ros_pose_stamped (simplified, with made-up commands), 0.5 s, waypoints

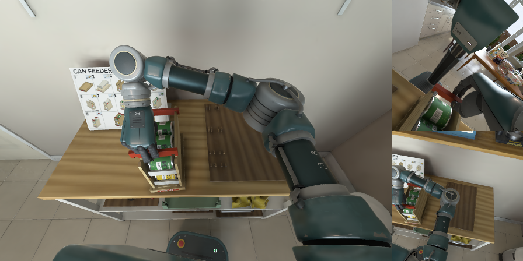R 316 164 1085, -1 1 -100, -97 -25 0, 6, tips 15 36 124, 24 57 125, 7 57 125, -10 42 56, -22 42 51. Base. Head 9 52. Camera 128 12 1449, 61 10 -79, 16 -99 0
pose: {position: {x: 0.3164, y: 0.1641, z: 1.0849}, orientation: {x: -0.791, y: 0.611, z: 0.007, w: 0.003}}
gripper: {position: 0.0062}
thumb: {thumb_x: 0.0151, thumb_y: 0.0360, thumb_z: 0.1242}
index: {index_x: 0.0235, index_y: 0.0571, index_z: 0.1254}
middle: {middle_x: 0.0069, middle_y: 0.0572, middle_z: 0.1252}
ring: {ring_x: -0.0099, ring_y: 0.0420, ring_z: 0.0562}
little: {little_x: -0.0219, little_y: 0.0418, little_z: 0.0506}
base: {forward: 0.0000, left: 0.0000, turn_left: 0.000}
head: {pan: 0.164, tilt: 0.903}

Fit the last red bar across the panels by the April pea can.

pose: {position: {x: 0.3159, y: 0.1597, z: 1.0645}, orientation: {x: -0.791, y: 0.611, z: -0.004, w: -0.010}}
gripper: {position: 0.0000}
thumb: {thumb_x: 0.0170, thumb_y: 0.0535, thumb_z: 0.1178}
index: {index_x: 0.0219, index_y: 0.0484, index_z: 0.1223}
middle: {middle_x: 0.0060, middle_y: 0.0485, middle_z: 0.1213}
ring: {ring_x: -0.0104, ring_y: 0.0415, ring_z: 0.0569}
little: {little_x: -0.0215, little_y: 0.0418, little_z: 0.0505}
base: {forward: -0.0001, left: -0.0001, turn_left: 0.000}
